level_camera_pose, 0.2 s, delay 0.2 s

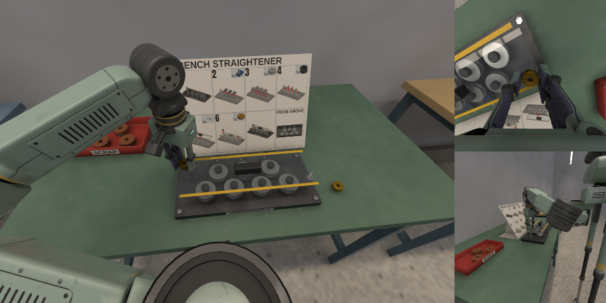R -114 390 306, 0 100 0, -94 0 34, 29. Base. Head -7 49. Camera 496, 0 75 66, 100 0 0
R471597326500600500406500534029 B500500500 E500500

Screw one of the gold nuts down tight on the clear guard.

R471598326500600500406500465038
